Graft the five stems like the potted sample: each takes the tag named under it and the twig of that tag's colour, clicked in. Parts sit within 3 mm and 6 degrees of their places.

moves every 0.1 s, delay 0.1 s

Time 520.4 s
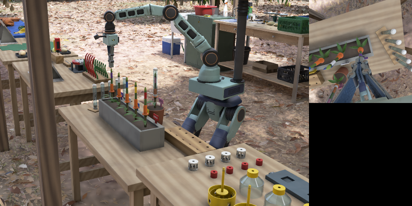C518 R437627824501600500454501589000e524551834

R500512500
R501514501
R500515500
R500513500
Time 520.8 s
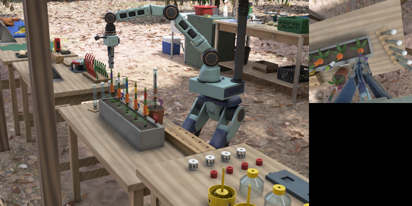C518 R437628824499600500454500589000e524551835

R500505500
R500498500
R500496500
hold
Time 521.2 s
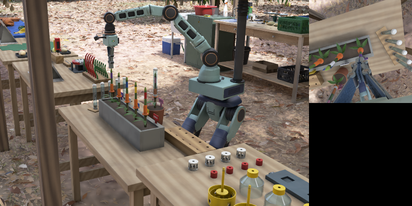C518 R437628824501600500454501589000e524551835

hold
hold
R500500500500500500522
hold
hold
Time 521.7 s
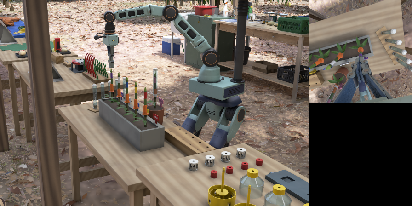C518 R437627824501600500454501589000e524551835

hold
hold
hold
R500503500
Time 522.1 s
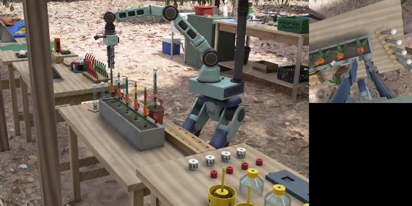C518 R437627824501600500454501589022e524551835

R500520500
R500536500
R500529500
hold
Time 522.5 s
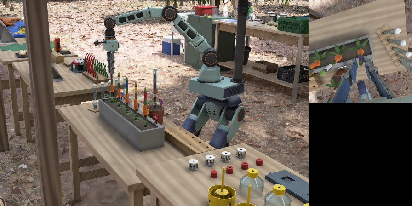C518 R438637824501600500454501589022e523552835

R501499500500500501500
hold
hold
R500500500500500500487
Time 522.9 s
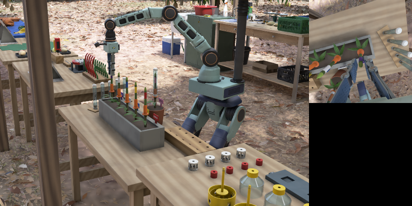C518 R438638824500600500454500589022e523552835

hold
hold
R500500500
hold
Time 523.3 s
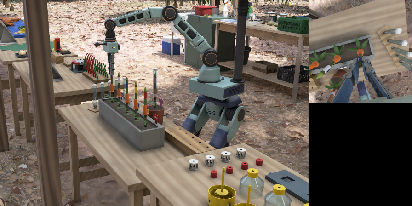C518 R438638824500600500454500589011e523552835

R500499500
R500497500
hold
hold
R500497500500500500533
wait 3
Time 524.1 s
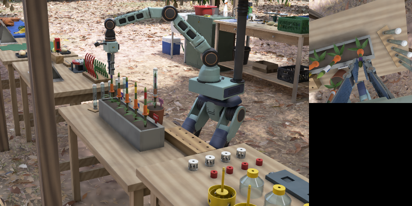C518 R437637824500600500454500589019e523552835

hold
hold
R500496500
R500487500
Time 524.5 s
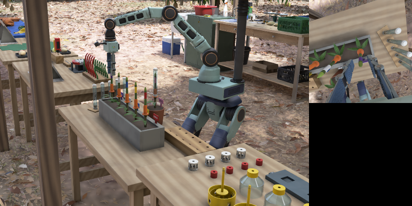C518 R438637824501600500454500589044e523552835

R500478500
R500473500
R497470505500500501500
R493468515499500502500
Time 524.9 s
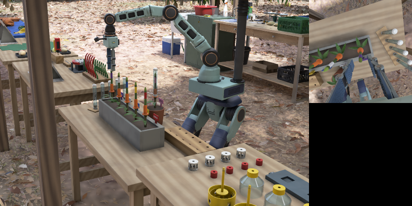C518 R438629824501600500454500589044e524551835

R488478528499500502500
R484501537499500502500
R482521540498500503500
R482529540498500503500
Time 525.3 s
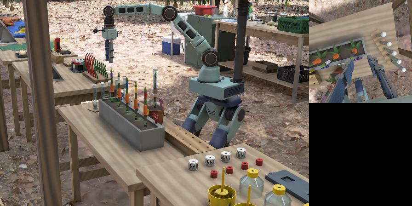C518 R433621835497600499454500589044e522553839

R484531537499500503500
R484534535499500503500
R485535535499500503500
R485536534499500503500
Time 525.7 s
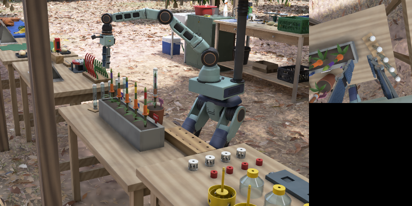C518 R426634851494600496454501589044e518559848

R485537532499500504500
R487537530499500504500
R489533525499500503500
R492528519499500502500
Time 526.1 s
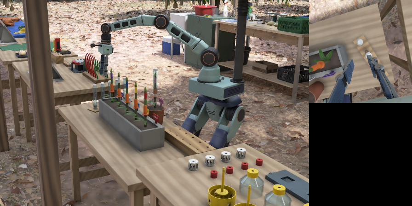C518 R420650865489599494454501589044e513568855

R495519511
R498508504
hold
R500499500
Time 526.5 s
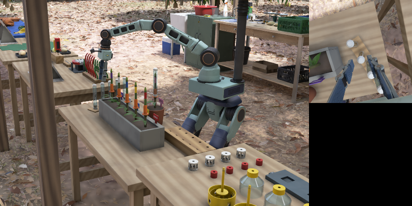C518 R417659871488599492454501589044e511573859

hold
R500507500
R500519500
R500526500
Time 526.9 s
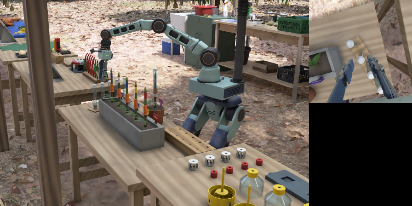C518 R417660871487599493454500589044e511573859

R500525500
R500515500
R500507500
hold
